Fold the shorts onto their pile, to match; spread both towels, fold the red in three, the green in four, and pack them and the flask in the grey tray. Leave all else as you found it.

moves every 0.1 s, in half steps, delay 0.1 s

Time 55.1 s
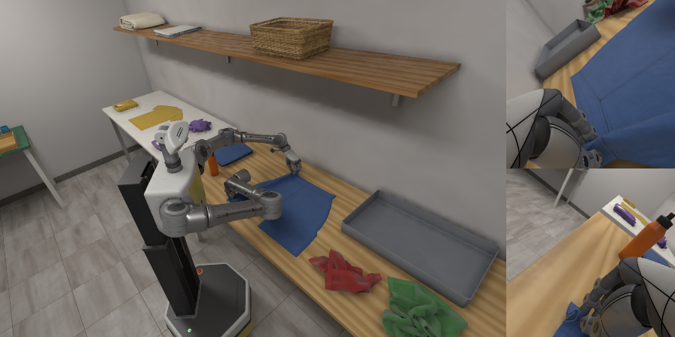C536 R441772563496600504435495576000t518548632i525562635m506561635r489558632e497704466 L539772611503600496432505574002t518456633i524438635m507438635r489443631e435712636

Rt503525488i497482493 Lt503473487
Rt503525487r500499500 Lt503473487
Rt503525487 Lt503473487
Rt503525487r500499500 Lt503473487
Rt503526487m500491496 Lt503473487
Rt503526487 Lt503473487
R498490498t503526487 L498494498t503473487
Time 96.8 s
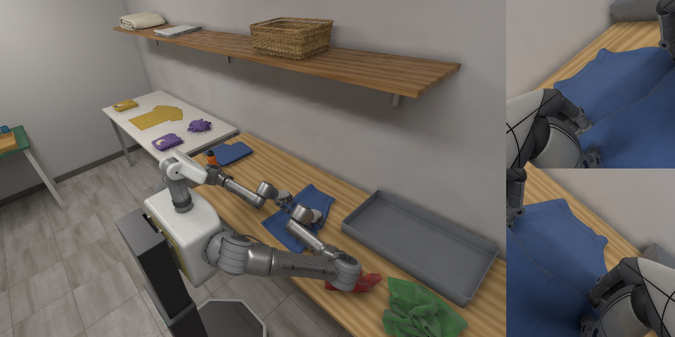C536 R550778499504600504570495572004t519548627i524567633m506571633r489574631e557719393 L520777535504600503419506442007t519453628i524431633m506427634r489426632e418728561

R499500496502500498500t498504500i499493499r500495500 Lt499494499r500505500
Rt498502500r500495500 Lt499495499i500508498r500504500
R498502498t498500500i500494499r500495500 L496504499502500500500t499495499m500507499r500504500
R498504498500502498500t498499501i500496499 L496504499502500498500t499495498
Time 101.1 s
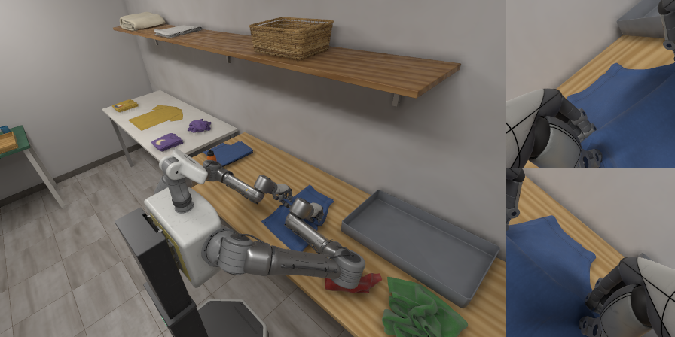C536 R551766499506600507569491571001t518547631i524565635m506564635r489559631e559714392 L520766535507600505419509442003t518454631i525435635m507434636r489439632e418723563

R498460500498500502500t502521490 L498460500500500502500t502476489
R498444498t502521490e511460508 L498444500t502476489e512462512
R498434498t502521490e513452508 L498434500498500502500t502476489
R498430500498500502500t502521490 L498428498498500502500t502476489
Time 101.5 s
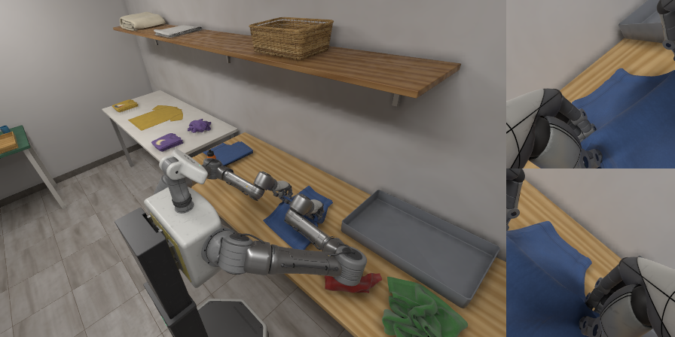C536 R551759499505600506569492572001t518547631i524565635m506564635r489559631e560709393 L520759535507600505419508442003t518454632i525435635m507434636r489439632e419718564

R498430500t502521490 L498430498t502476489
R498428500498500502500t502521490 L498430500499500504500t502476489i497518493r500502500
R498430500498500502500t502521490 L498430500t502476488
R498430500498500502500t502521490 L498430500498500502500t502476488m499513495e515452507
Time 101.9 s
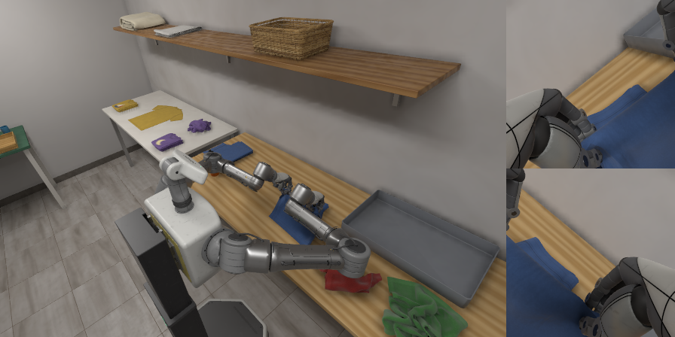C536 R551745499504600505569494572001t518547631i524565635m506564635r489559631e562700394 L520745535505600504419507442003t518454632i525435635m507434636r489439632e422710567

R500428500498498502500t502521490 L500428500498498502500t502476488
R502426502498498502500t502521490 L500426502498496502500t502476488r500502499
R504424503498496502500t502521490e503450505 L500424500500496502500t502476488
R503426505498496502500t502521490e503446509 L500426500499496504500t502475488r500502499
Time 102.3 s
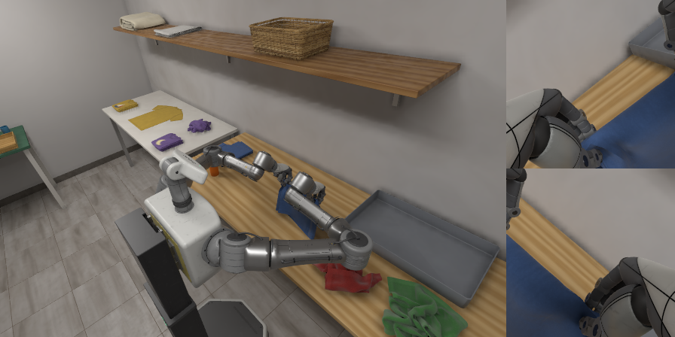C536 R551731499503600503569496572001t518547631i524565635m506564635r489559631e563691395 L520731535504600502420505441003t518454632i524435635m507435636r489440632e425701568

R505428505498496502500t502522490 L500428500t502475488
R505436505t502521490 L500434500498496502500t502475488i498519492
R509436509500494502500t502522490 L500436500498492502500t502475488
R511446510498488502500t502522490i499481493 L496446497500488502500t502475488e519454495
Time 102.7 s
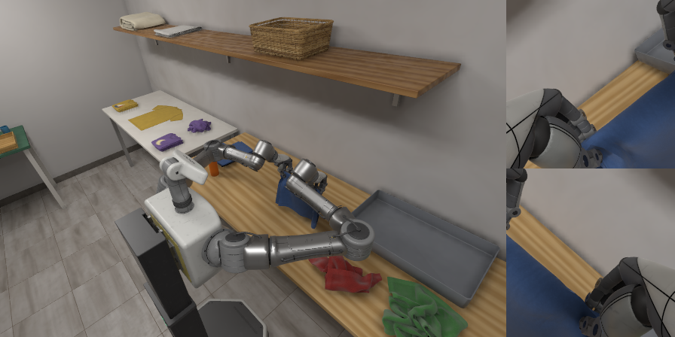C536 R552717500502600502567498574001t518547631i524565635m506564635r489559631e563681396 L520717535502600502421503439003t518454632i524435635m506435636r489440632e428692568

R514452512498482502500t502522490 L497454495500482502500t502475488e517440497
R519456517500478500500t502522489m500489495 L495456491500478502500t502475488
R523460522500476500500t502523489m500488495r500498500 L496462489498476502500t502475488e515436492
R523468522500476500500t502523489 L496468487500476502500t502475488e514428490
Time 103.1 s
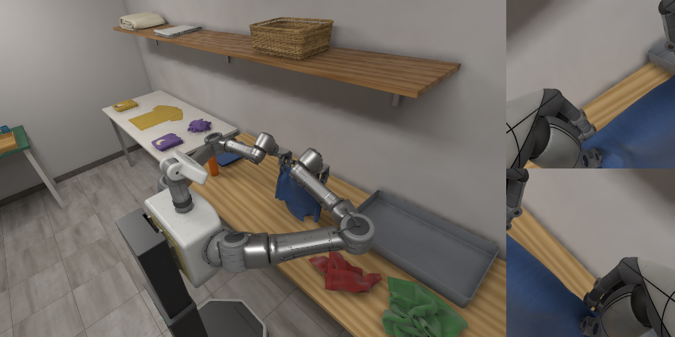C536 R555707503500600501558499581001t518547632i526564636m506564636r489559631e563676397 L520707534501600501429501430003t518454632i524435635m507435636r489440632e432682567

R521478524500476500500t502523489 L495476491500476500500t503475488e512432488
R521484524500476500500t502523488i496481492 L498484489500476500500t503475488e514448486
R522484526500476500500t502523488 L499484492500476500500t503475488e515448484
R520488526500476500500t502523488 L502488490500476500500t503475488e517446481
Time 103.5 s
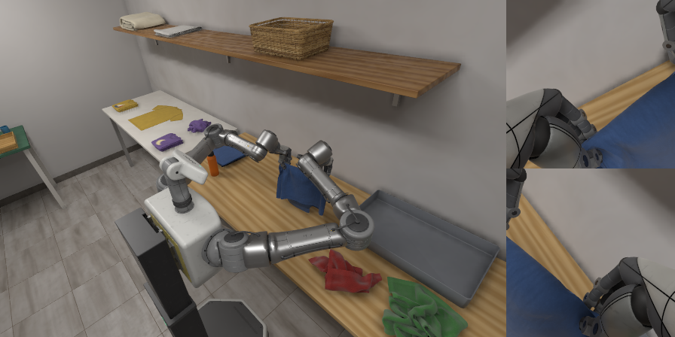C536 R560702508500600500543500590001t518547632i526564636m506564636r489557631e563673399 L520702532500600500442500419003t518454632i525436635m507435636r489440632e434668565

R518492525502476500500t502523488 L502490488500476500500t502475488e518448479
R518492525502476500500t502523489m500488495 L502490488500476500500t502475488e520454477
R516494527500476500500t502523489 L502494490500476500500t502475488e520460477
R516496527500478498500t502523488 L504496490500476500500t503475488r500502500e521456473
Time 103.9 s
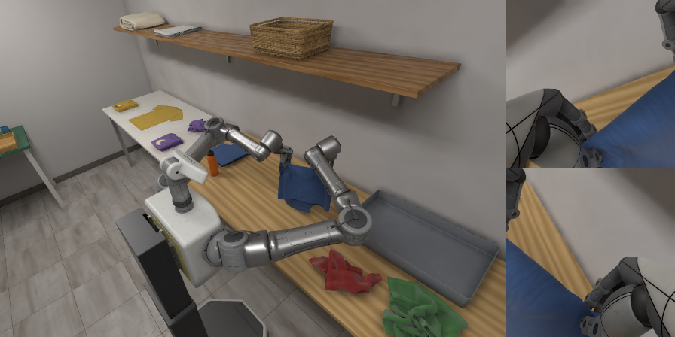C536 R565701514499600500527500596001t518547632i524564636m506564636r489557631e562673403 L521701530500600500457500410003t518454632i525436635m507435636r489440632e437657560

R514496527502478498500t502524488i498480492 L506498489500476500500t503475488e523458471
R514496527502476500500t502524488 L506496489500476500500t503475488e524456467
R514496527500476500500t502524488 L506496487500476500500t503475488e524460467
R512498528500476498500t502524488m499487494r500499500 L506496487500476500500t503475488e524460463
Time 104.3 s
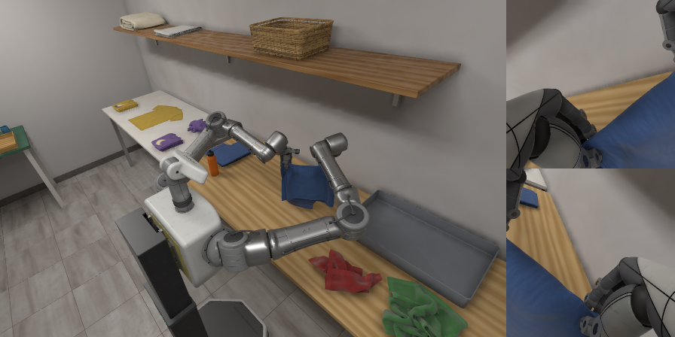C536 R569701519499600500510500599001t518547632i525564636m507564636r489557631e562673409 L522701528500600500473500404003t518454632i525436635m507435636r489441632e441648555

R512498528500476498500t502524488 L506496489500476500500t503475488i498518493e524460461
R510498528500476500500t502524488 L508496489500476500500t503475488e525462459
R508496528500476500500t502524488 L508496487500476500500t503475488e527464458
R508496528502476498500t502524488 L510498487502476500500t503474488e528466454
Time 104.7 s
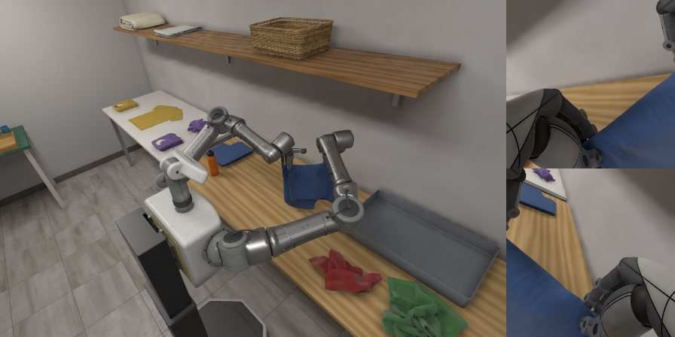C536 R572701525499600500493500600000t518547632i525564636m506563636r489557631e560674417 L524701526500600500490500400002t518455632i526437635m507435636r489441632e446639547

R510496528500476498500t502524488 L510496487502476500500t503474488r500502499e528468452
R508498528500478500500t502524488 L512496488500476500500t503474488i496518493e528474452
R504496525500480500500t502524488 L512496490500480500500t503474487m499513494e525478455
R501496518500484498500t502524488 L507498493500484500500t503474487e520484465
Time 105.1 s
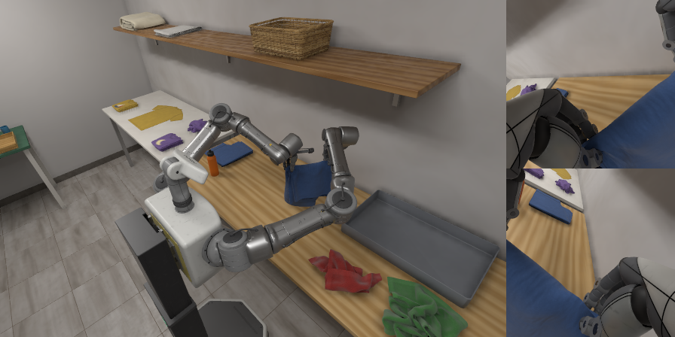C536 R574701531499600500476500597000t518547632i525564636m506563636r489556631e556673427 L527701524500600500507500400002t518454633i526437635m507435636r489441632e451632537

R500496512500490498500t502524488 L503496494500490500500t503474487e514492476
Rt502524488 Lt503474487
Rt502524488 Lt503474487
Rt502524488 L496498499t503474487
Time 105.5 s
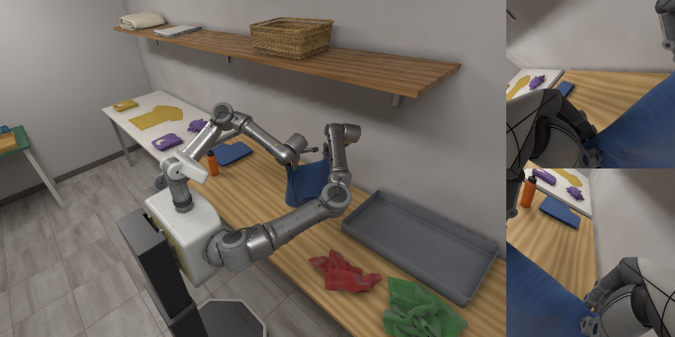C536 R575701534500600500468500595000t518547632i525564636m506563636r489556631e554672433 L529701523499600500515500401002t518455633i524437636m506435636r489441632e453629532

Rt502524488 Lt503474487
Rt502524488 Lt503474487
Rt502524488 Lt503474487
R494496497t502524488 Lt503474487
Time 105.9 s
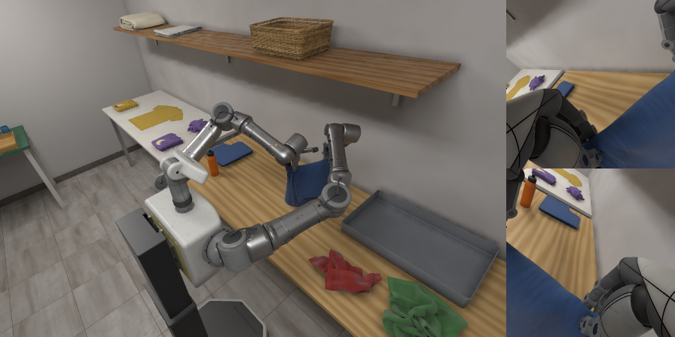C536 R575701534500600500468500595000t518547632i525564636m506563636r489556631e554672433 L529701523499600500515500401002t518455633i524437636m506435636r489441632e453629532

Rt502524488 Lt503474487
Rt502524488 Lt503474487
R496496499500498500500t502524488 Lt503474487
Rt502524488 Lt503474487
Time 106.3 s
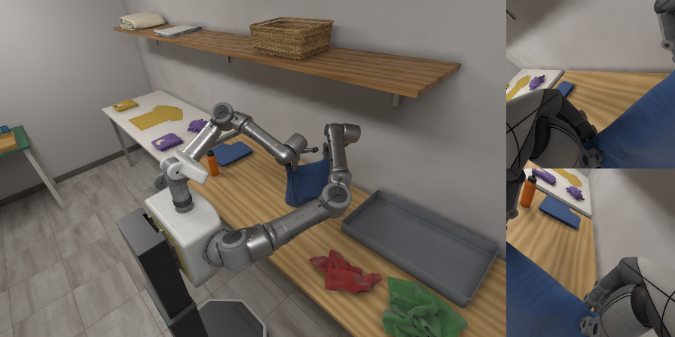C536 R575701534500600500468500595000t518547632i525564636m506563636r489556631e554672433 L529701523499600500515500401002t518455633i524437636m506435636r489441632e453629532

Rt502524488 Lt503474487
Rt502524488 Lt503474487
Rt502524488 Lt503474487
Rt502524488 Lt503474487
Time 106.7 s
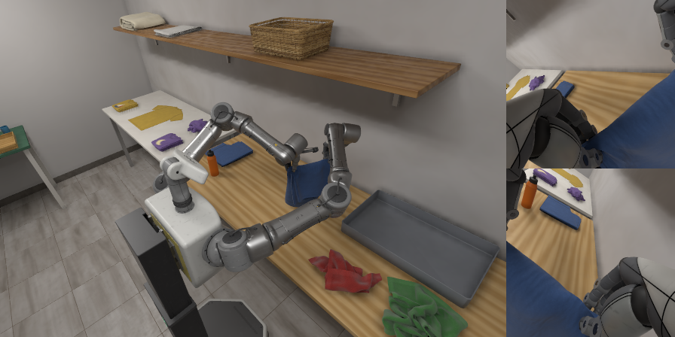C536 R575700534500600500467500595000t518547632i525564636m506563636r489556631e554672433 L529701523499600500515500401002t518455633i524437636m506435636r489441632e453629532

Rt502524488 L496498499500498498500t503474487
Rt502524488 Lt503474487
Rt502524488 Lt503474487
Rt502524488 Lt503474487
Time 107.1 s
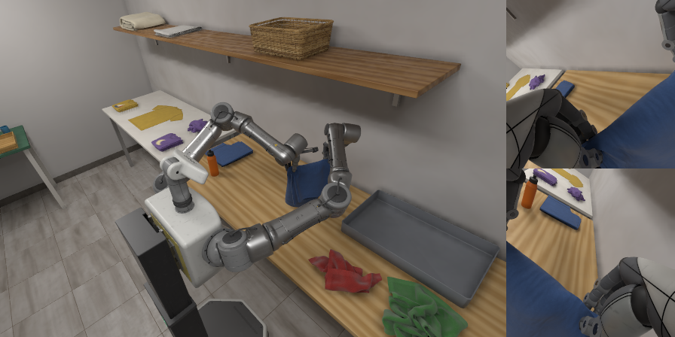C536 R575700534500600500467500595000t518547632i525564636m506563636r489556631e554672433 L529701523500600500516500401002t518455633i524437636m506435636r489441632e453629532

Rt502524488 Lt503474487
Rt502524488 Lt503474487
Rt502524488 Lt503474487
Rt502524488 Lt503474487
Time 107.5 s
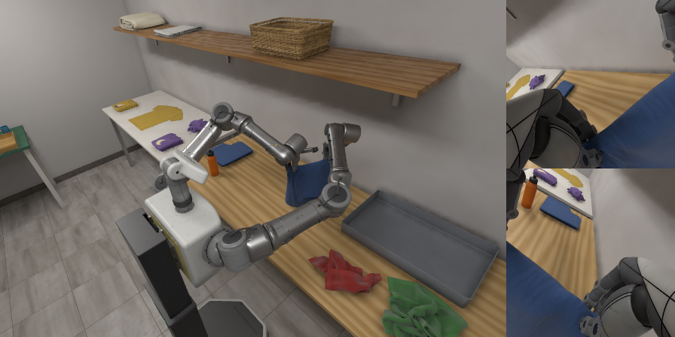C536 R575700534500600500467500595000t518547632i525564636m506563636r489556631e554672433 L529701523500600500516500401002t518455633i524437636m506435636r489441632e453629532

Rt502524488 Lt503474487
Rt502524488 Lt503474487
Rt502524488 Lt503474487
Rt502524488 Lt503474487
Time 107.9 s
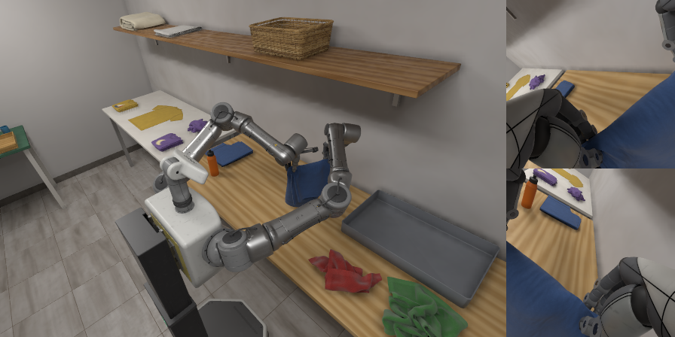C536 R575700534500600500467500595000t518547632i525564636m506563636r489556631e554672433 L529701523500600500516500401002t518455633i524437636m506435636r489441632e453629532

Rt502524488 Lt503474487
Rt502524488 Lt503474487
Rt502524488 Lt503474487 B501502501
Rt502524488 Lt503474487 B502506502
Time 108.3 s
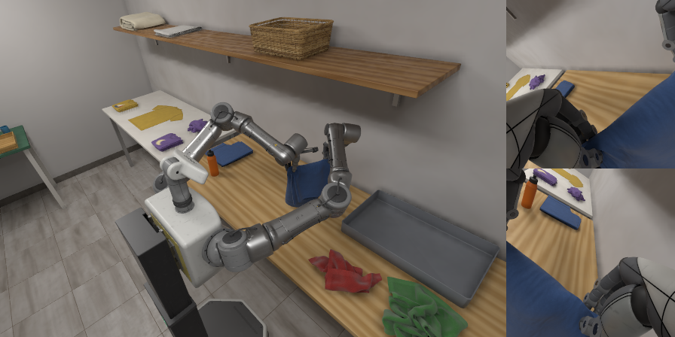C536 R575700534500600500467500595000t518547632i525564636m506563636r489556631e554672433 L529701523500600500516500401002t518455633i524437636m506435636r489441632e453629532

Rt502524488 Lt503474487 B505512504
Rt502524488 Lt503474487 B507519507
Rt502524488 Lt503474487 B510526510
Rt502524488 Lt503474487 B512532513
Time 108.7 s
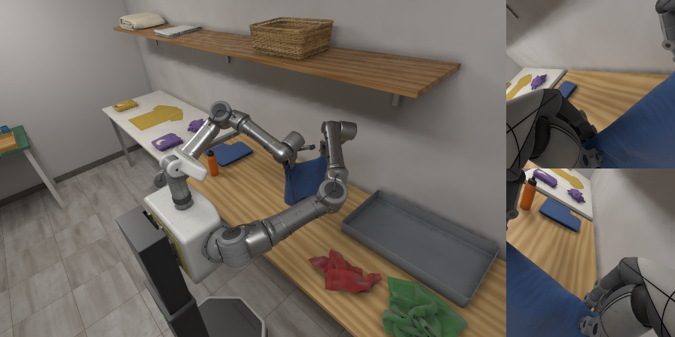C536 R571700542500600500466500594000t518547632i525564636m506563636r489556631e552672439 L526701530500600501517501402002t518455633i524437636m506435636r489441632e450629537

Rt502524488 Lt503474487 B515538515
R496498499t502524488 L496496499t503474487 B517544517
Rt502524488 Lt503474487 B519549518
Rt502524488 Lt503474487 B520554520
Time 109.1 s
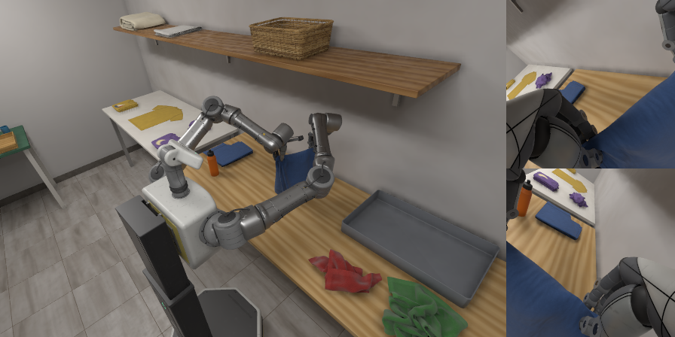C536 R560701565500600500462500592000t518547632i525564636m506563636r489556631e545672460 L514701551500600500522500402002t518455633i524437636m506435636r489441632e440629554

Rt502524488 Lt503474487 B521558522
Rt502524488 Lt503474487 B523563524
Rt502524488 Lt503474487 B524565525
Rt502524488 Lt503474487 B525568526
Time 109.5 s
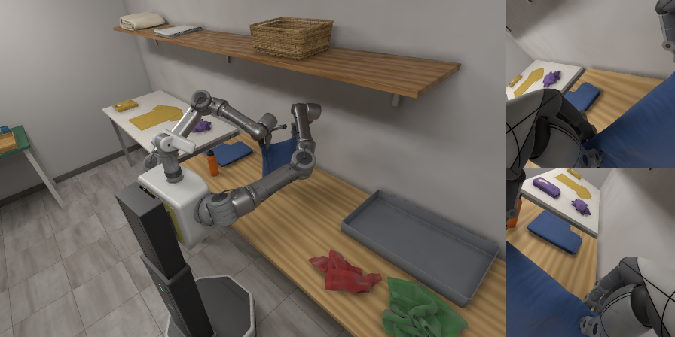C536 R540700599500600500456500590000t518547632i525564636m506563636r489556631e534672491 L496700582500600500528500404002t518455633i524437636m506435636r489441632e422629578

Rt502524488 Lt503474487 B526570527
Rt502524488 Lt503474487 B527572528
Rt502524488 Lt503474487 B527572527
Rt502524488 Lt503474487 B526573528
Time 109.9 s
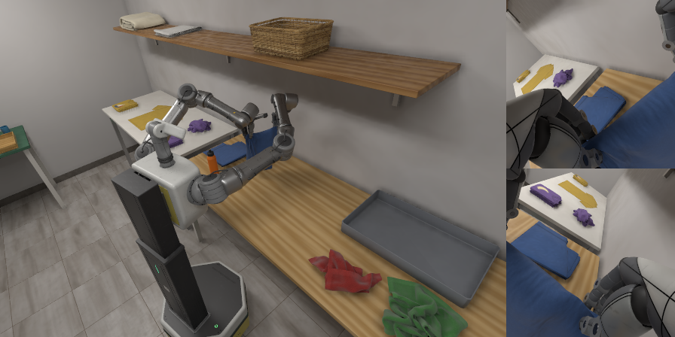C536 R515701637500600500449500586000t518547632i525564636m506563636r489556631e517672529 L472701617500600500535500406002t518455633i524437636m506435636r489441632e399629607

Rt502524488 Lt503474487 B526572527
Rt502524488 Lt503474487 B526571527
Rt502524488 Lt503474487 B526569526
Rt502524488 Lt503474487 B525567526
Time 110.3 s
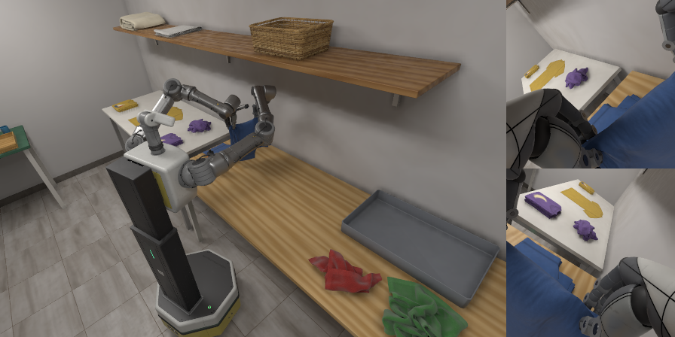C536 R486700673500600500443500582000t518547632i525564636m506563636r489556631e496672566 L445701650500600500542500409002t518455633i524437636m506435636r489441632e373629635

Rt502524488 Lt503474487 B523564524
Rt502524488 Lt503474487 B522559523
Rt502524488 Lt503474487 B520555521
Rt502524488 Lt503474487 B519550519
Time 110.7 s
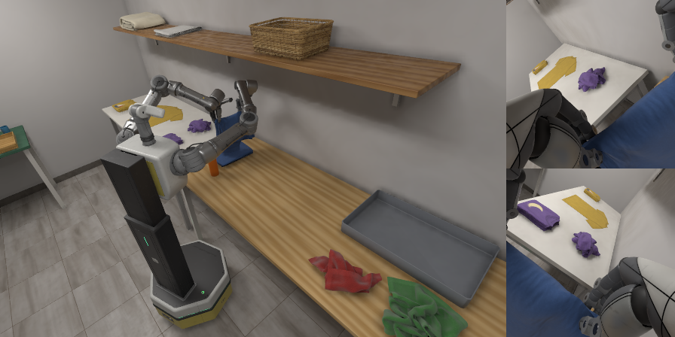C536 R458701704500600500437500578000t518547632i525564636m506563636r489556631e476672598 L419701677500600500549500413002t518455633i524437636m506435636r489441632e348629658

Rt502524488 Lt503474487 B517545517
Rt502524488 Lt503474487 B516540516
Rt502524488 Lt503474487 B513535513
Rt502524488 Lt503474487 B511528510
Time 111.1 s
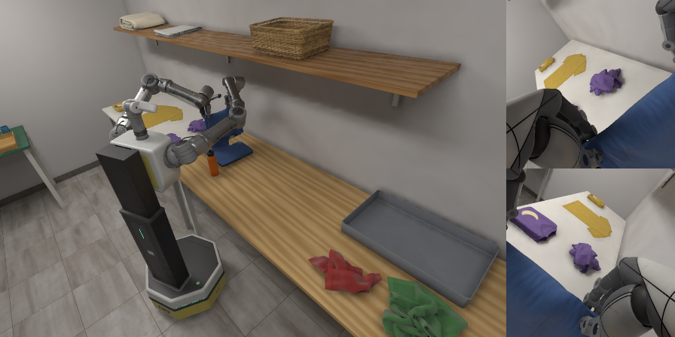C536 R438701724500600500434500575000t518547632i525564636m506563636r489556631e459672620 L400701696500600500553500415002t518455633i524437636m506435636r489441632e328629673

Rt502524488 Lt503474487 B508521508
Rt502524488 Lt503474487 B506515506
Rt502524488 Lt503474487 B503508503
Rt502524488 Lt503474487
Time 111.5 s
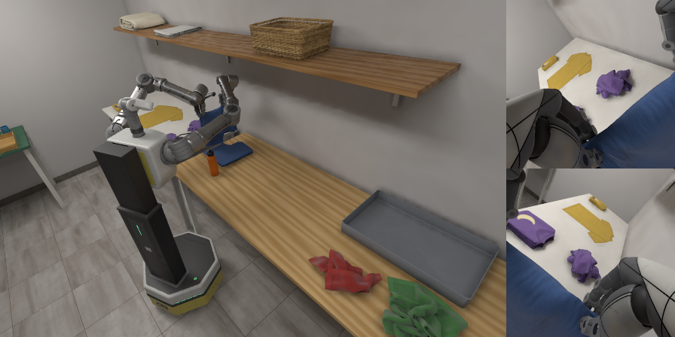C536 R428700732500600500432500573000t518547632i525564636m506563636r489556631e451672630 L391701703500600500554500416002t518455633i524437636m506435636r489441632e318629681

Rt502524488 Lt503474487
Rt502524488 Lt503474487
Rt502524488 Lt503474487
Rt502524488 Lt503474487
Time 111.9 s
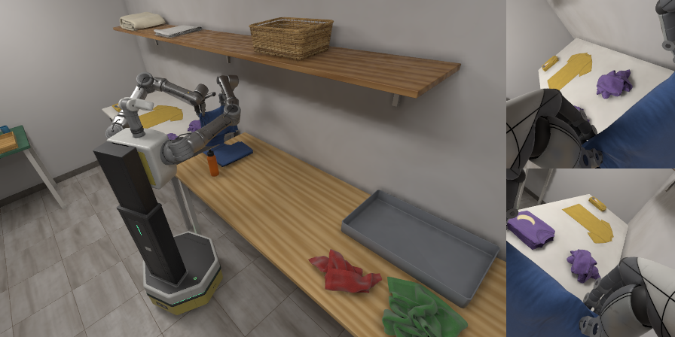C536 R429700732500600500432500573000t518547632i525564636m506563636r489556631e450672631 L391700703500600500554500416002t518455633i524437636m506436636r489441632e318629681

Rt502524488 Lt503474487
Rt502524488 Lt503474487
Rt502524488 Lt503474487
Rt502524488 Lt503474487
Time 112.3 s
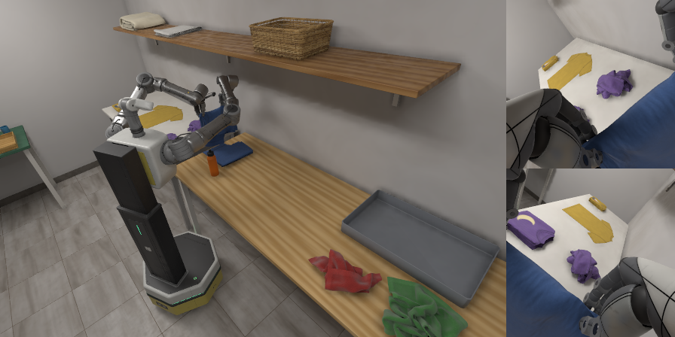C536 R428701732500600500432500573000t518547632i525564636m506563636r489556631e450672631 L391701703500600500554500416002t518455633i524437636m506436636r489441632e318629681

Rt502524488 Lt503474487
R496498497t502524488 Lt503474487
Rt502524488 Lt503474487
Rt502524488 Lt503474487
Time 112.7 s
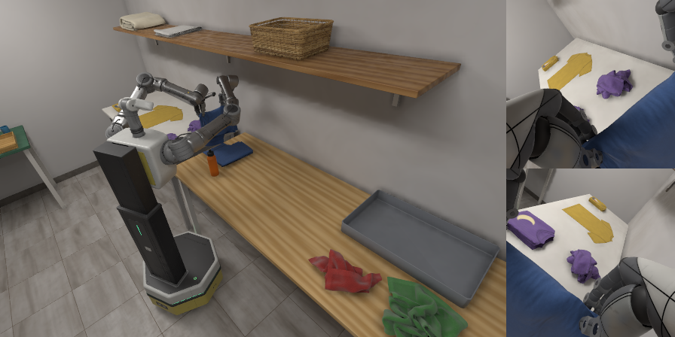C536 R428701732500600500432500573000t518547632i525564636m506563636r489556631e450672631 L391701703500600500554500416002t518455633i524437636m506436636r489441632e318629681

Rt502524488 Lt503474487
Rt502524488 Lt503474487
Rt502524488 Lt503474487
Rt502524488 Lt503474487
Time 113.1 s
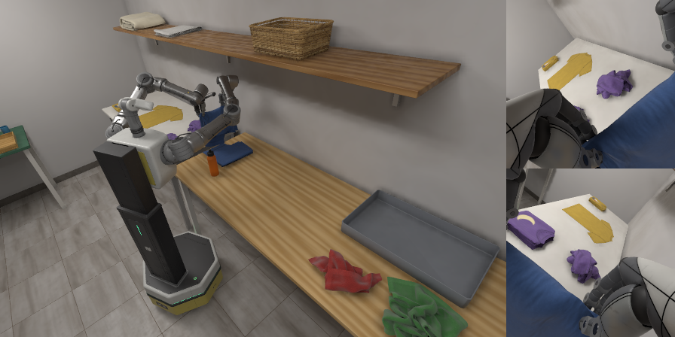C536 R428701732500600500432500573000t518547632i525564636m506563636r489556631e450672631 L391701703500600500554500416002t518455633i524437636m506436636r489441632e318629681

Rt502524488 Lt503474487
Rt502524488 Lt503474487
Rt502524488 Lt503474487
Rt502524488 Lt503474487
